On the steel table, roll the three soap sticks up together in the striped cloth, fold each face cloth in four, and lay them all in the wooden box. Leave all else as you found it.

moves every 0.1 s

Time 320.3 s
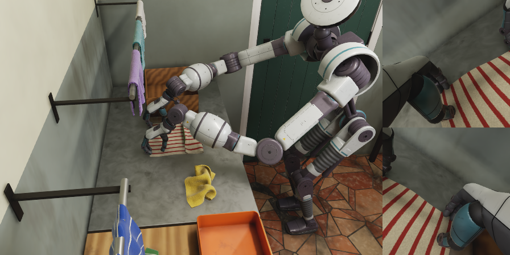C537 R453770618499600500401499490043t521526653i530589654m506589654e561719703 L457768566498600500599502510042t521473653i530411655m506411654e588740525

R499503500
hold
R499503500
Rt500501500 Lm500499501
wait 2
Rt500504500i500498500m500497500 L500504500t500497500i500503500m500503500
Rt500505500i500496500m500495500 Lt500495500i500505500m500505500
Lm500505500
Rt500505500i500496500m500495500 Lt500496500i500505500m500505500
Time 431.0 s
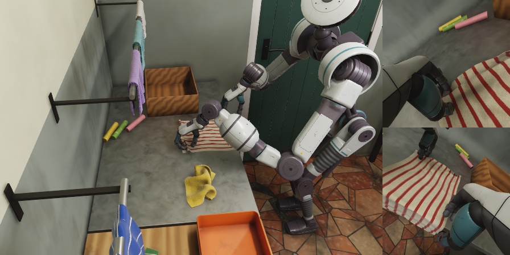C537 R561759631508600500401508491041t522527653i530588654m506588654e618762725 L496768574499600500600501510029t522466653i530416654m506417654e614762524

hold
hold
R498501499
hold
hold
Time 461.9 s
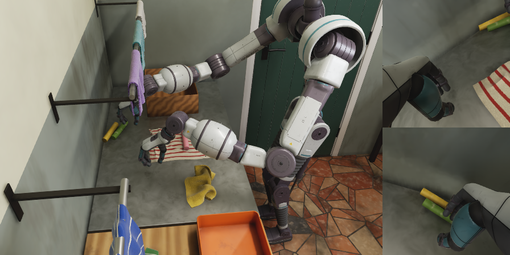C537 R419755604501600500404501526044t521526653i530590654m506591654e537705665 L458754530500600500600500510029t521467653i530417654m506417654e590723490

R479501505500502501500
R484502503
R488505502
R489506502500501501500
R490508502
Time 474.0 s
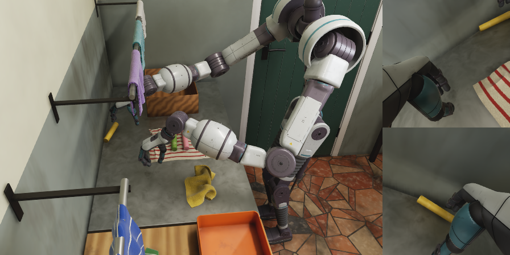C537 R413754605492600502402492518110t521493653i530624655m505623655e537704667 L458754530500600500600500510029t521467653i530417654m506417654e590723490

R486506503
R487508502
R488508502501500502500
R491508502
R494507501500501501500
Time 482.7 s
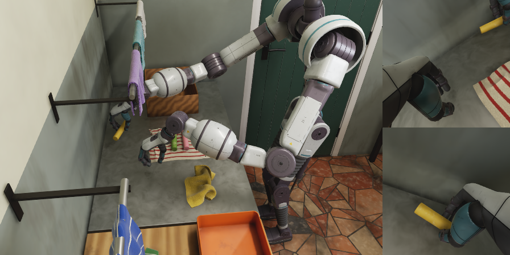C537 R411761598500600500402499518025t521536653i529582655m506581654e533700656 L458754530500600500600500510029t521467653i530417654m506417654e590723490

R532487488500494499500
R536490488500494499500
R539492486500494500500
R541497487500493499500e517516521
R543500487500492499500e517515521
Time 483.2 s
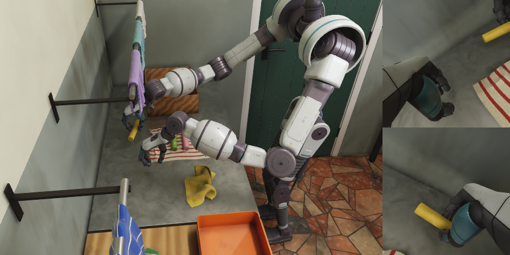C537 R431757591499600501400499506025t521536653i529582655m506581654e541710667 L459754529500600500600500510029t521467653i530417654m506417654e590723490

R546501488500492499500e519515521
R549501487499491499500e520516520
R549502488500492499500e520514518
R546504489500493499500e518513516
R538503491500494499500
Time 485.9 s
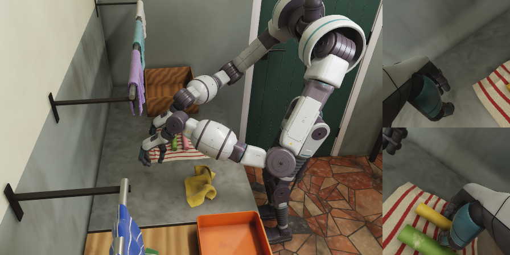C537 R465769584500600500401500490036t521530653i530587654m506586654e559724680 L458754530500600500600500510029t521467653i530417654m506417654e590723490

hold
hold
R500498500
R500495500
R500493500
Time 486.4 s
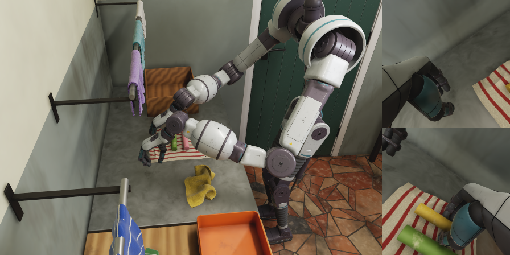C537 R465767584500600500401500490036t521530653i530587654m506586654e559724680 L458754530500600500600500510029t521467653i530417654m506417654e590723490

R500492500
R500491500
R500491500e496495502
R500492500
R499494500
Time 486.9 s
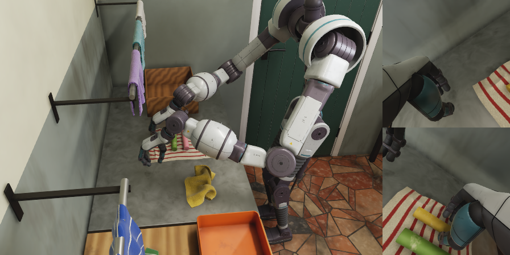C537 R465763584500600500401500490036t521530653i530587654m506586654e558722680 L458754529500600500600500510029t521467653i530417654m506417654e590723490

hold
hold
hold
hold
R499496502t500501500i500499500m500498500 L499500504t500499500i500501500m500501500
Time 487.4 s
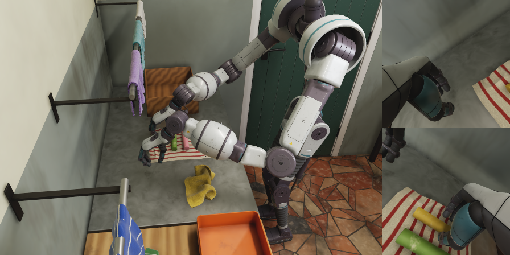C537 R465763584500600500401500490036t521530653i530587654m506586654e557722680 L458754530500600500600500510029t521467653i530417654m506417654e590723490

R496492505t500504500i500496500m500496500 L499501509
R493489509t501503500i500498500m500499500 L498501514
R492490513t500500501m500499500 L498502518
R491492516t500499500 L498502521
R489496518t500503500i500498500m500498500 L498503523
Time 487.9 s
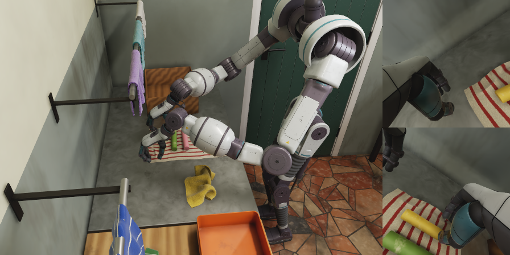C537 R461758590500600500401500490032t521532653i530584654m506583654e556720683 L457754538500600500600500510028t521466653i530418654m506418654e588724495

R486500524t500502500i500499500m500499500 L498504529
R484502530t500502500 L498506533
R484503531i500499500e500493520 L497506533
R486504527e500493517 L497507529
R490505519 L498508519
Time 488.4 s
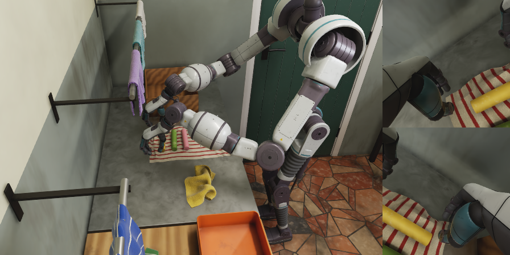C537 R453759604500600500401500490028t521534653i529582654m506582654e556716692 L456758554500600500600500510028t521466653i530418654m506418654e584727505

R495506508 L499507508
R498509503 L501509502
R499510501500500501500 L501510501
R499507501 L500508501500500501500
R499506501 L500506501
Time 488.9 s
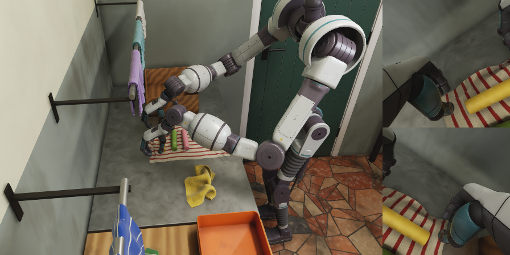C537 R452763606499600500401499490028t521534653i529582654m506582654e557717693 L456762555499600500600501510028t521466653i530418654m506418654e585728507

R499504501 L500504500
R500502500
hold
hold
R500502500 L500501500
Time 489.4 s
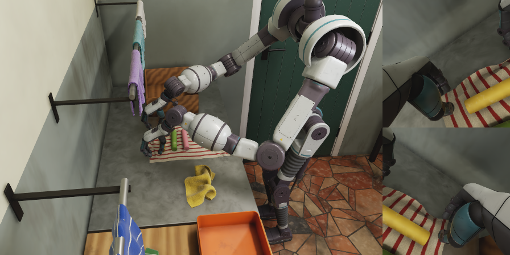C537 R452764606499600500401499490028t521534653i529582654m506582654e558717693 L456763555499600500600501510028t521466653i530418654m506418654e585729507

R500504500 L500503500
R500505500 L500506500
R499506500 L500507500
R499508500 L500507500
R499508499 L500507500e501500498
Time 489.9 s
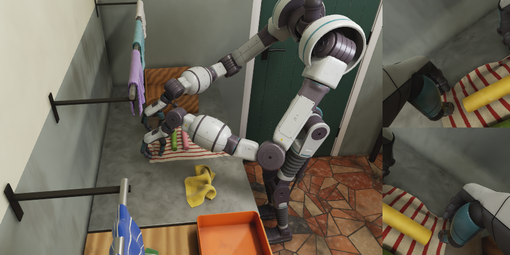C537 R452768606499600500401499490028t521534653i529582654m506582654e558718692 L456766555499600500600501510028t521466653i530418654m506418654e586729507

R499508499 L500507500
R499507500 L500506500
R500506500 L500505500
R500504500 L500504500
L501504500
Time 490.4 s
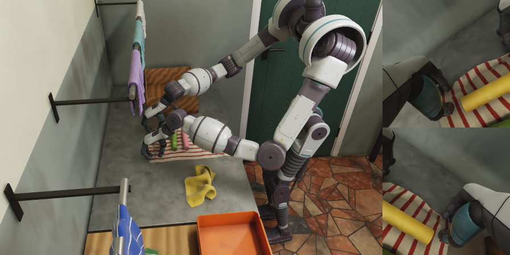C537 R451770606499600500401499490028t521534653i529582654m506582654e559719691 L456768556499600500600501510027t521466653i530418654m506418654e586729507

Rt500499500 Lt500501500
Rt500499500
hold
Rt500501500i500499500m500499500 Lt500500501
Rt500504500i500496500m500495500 Lt500497500i500504500m500504500
R500502500 L501504500t500496500
R501502500t500504500i500495500m500496500 L502504500t500496500i500504500m500504500
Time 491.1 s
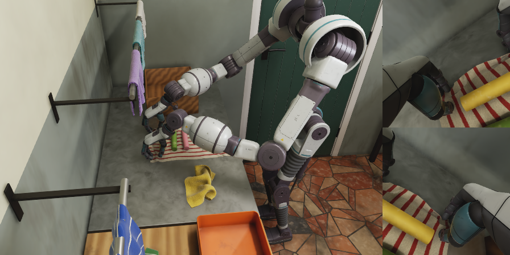C537 R452770606499600500401499490021t521537653i529579654m506578654e559719691 L456768556499600500600501510022t521464653i530421654m506421654e586729507

R502502500t500503500i500495500m500496500 L502504499t500496500i500504500m500504500
R502502501t500503500i500495500m500496500 L502504499t500497500i500504500m499504500
R502502501t500503500i500495500m500496500 L502504499t500496500i500504500m499504500
R502502500t500503500i500495500m500496500 L503504500i500504500m500504500
R502502500i500495500m500496500 L503504500t500497500i500503500m500504500
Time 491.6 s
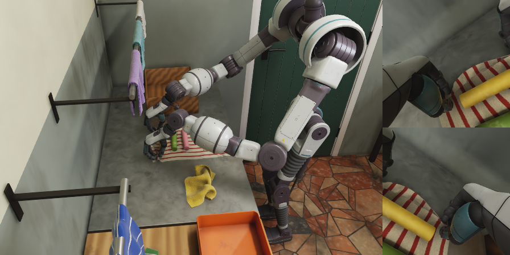C537 R453770606499600500401499490009t521542653i529571655m506572654e560719692 L458768556499600500600501510010t521458653i529427654m506427654e587730507

R502502501t500503501i500495500m500496501 L503504500t500497500i500504500m500504500
R502502501i500495500m500496501 Lt500497500m500504500
R502502500t500503500i500495500m500496500 L502504500t500497501i500503501m500504501
Rt500504500i500495500m500495500 Lt500497501i500503501m500504501
Rt500505500i500495499m500495500 L501504499t500496500i500504500m500505500
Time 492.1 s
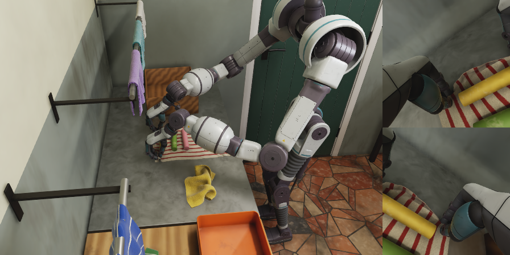C537 R454770606499600500401499490000t521546653i529565655m506565654e560720692 L459768556499600500600501510000t521453654i529433655m506434655e588730506

Rm500495500 Lt500494500i500506500m500506500
Rt500503499m500499500 Lt500494500i500506499
Rt501512496i500489496m500497498 Lt500494498i500505498m500502499
Rt502521493i499483494m500494497 Lt501484494i500512495m501506497
Rt503526490i499480492m501492496 Lt502475491i499518493m501508496
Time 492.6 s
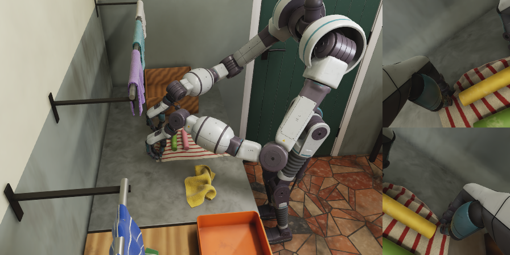C537 R454770606499600500401499490000t521548654i530564655m506562654e560720692 L459767556499600500600501510000t522452654i530434655m506439655e588730506

Rt503526490m501493496 Lt503472489i499520492m501509495
L500505500
Ri493485493 Lm501508496
hold
Li494518493
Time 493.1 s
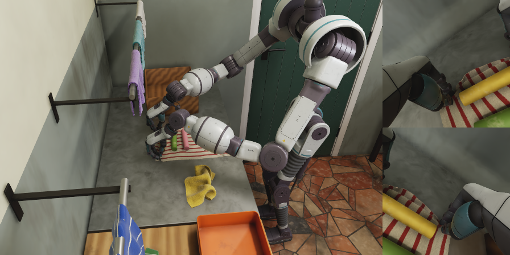C537 R454770606499600500401499490000t517549653i527563655m506564655e560720692 L459768556499600500600501510000t524451654i535436655m507441654e588730506

Ri501482493
hold
Li497519492
hold
hold
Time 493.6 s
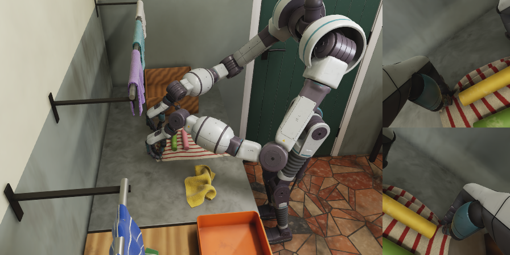C537 R454770606499600500401499490000t516549653i526563655m506565655e560720692 L459768556499600500600501510000t522451654i528434656m507441654e588730506

hold
hold
R500500501 L501503499
R501498501 L501501500
R501496501 L501498500
R502493501 L501495500
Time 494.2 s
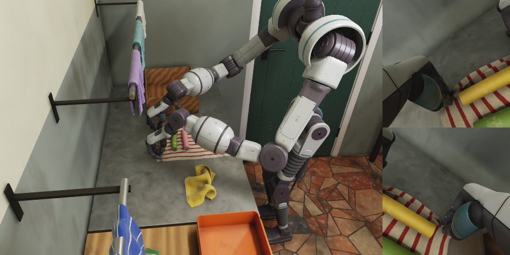C537 R455769606499600500401499490000t516549653i526563655m506565655e560720693 L459767556499600500600501510000t522451654i527434656m507441654e588730506

R503492501 L502493500
R505492501e499496505 L503493501
R506494501 L504494501
R506493501 L505493500500500499500
R506493501500500499500 L507494501
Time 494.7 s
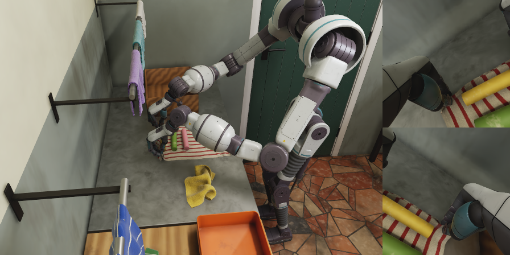C537 R457764606499600500401499490000t516549653i526563655m506565655e561718695 L461762556499600500600501510000t522451654i527434656m507441654e589730505

R507494501 L508494501500500499500
R508495501 L509495501
R509496501 L509495501
R509497501 L509496501
R510498501 L509497501
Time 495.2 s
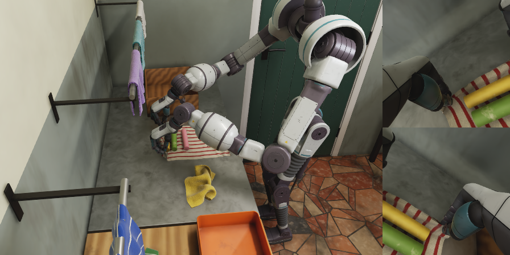C537 R462761607500600500401500490000t516549653i526563655m506565655e562718697 L466760556500600500599500510000t523451654i527434656m507441654e591730504

R511498501 L510498501
R511498501 L510499501
R510499500 L510499501
R509500501 L510500501
R510500501 L510501501
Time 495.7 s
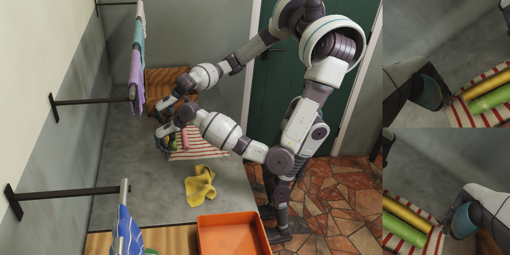C537 R467760607500600500401500490000t516549653i526563655m506565655e565719700 L471759557500600500600500510000t523451654i527434656m507441654e594732503

R511501501 L511501501
R511501501 L511500501
R511501501 L511500501e506501494
R511500501e503499506 L510500501e506500494
R511501501 L510501501
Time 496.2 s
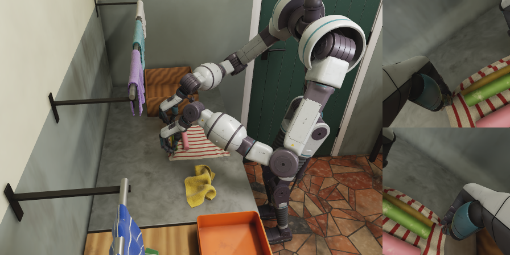C537 R473760608500600500401500490000t516549653i526563655m506565655e568720703 L477759557500600500599500510000t523451654i527434656m507441654e598732500

R509500501 L510500502
R510502502 L510502501
R509501501 L509502501
R507499501 L507499501
R505500500 L505500501
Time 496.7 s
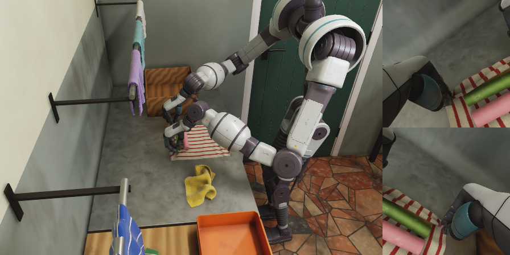C537 R477760609500600500401500490000t516549653i526563655m506565655e570720705 L481759558500600500600500510000t523451654i527434656m507441654e602733499

R503501500 L504501500
R502501500
hold
R500500500
hold
hold
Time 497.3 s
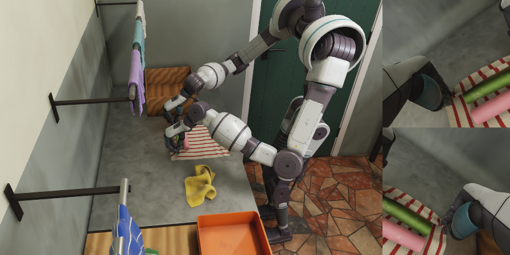C537 R478760609500600500401500490000t516549653i526563655m506565655e571721705 L482759558500600500599500510000t523451654i527434656m507441654e603733499

R501500500 L501500501
R503500500 L503500501
R505500501 L505500501
R507501501 L507500500
R508501501 L508500500
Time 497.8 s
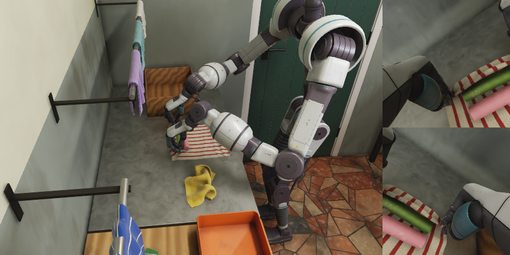C537 R480760609500600500401500490000t516549653i526563655m506565655e572721706 L484759558500600500599500510000t523451654i527434656m507441654e604734499

R509501501 L509501501
R509500501 L509501501
R510500501 L509501501
R510501501 L509501501
R510502501 L510501501
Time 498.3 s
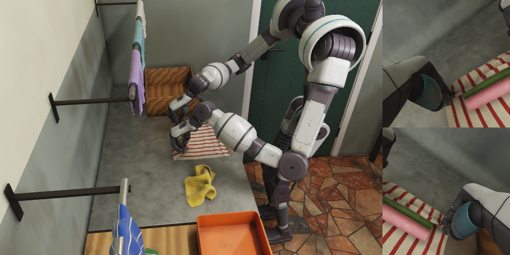C537 R485761609500600500401500490000t516549653i526563655m506565655e575722707 L489759559500600500599500510000t523451654i527434656m507441654e608735498

R509501501 L510501501
R509501501 L509500501
R509501501 L509501501
R510501501 L510502501
R510501501 L510501501
